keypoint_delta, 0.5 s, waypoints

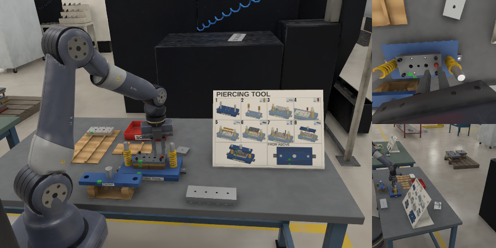R -124 554 928, 0 100 0, 99 0 12, 20. Base. Camera 650, -2 43 90, 100 4 0

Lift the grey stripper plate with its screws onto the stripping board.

R483495506478500454522500546 B500500500
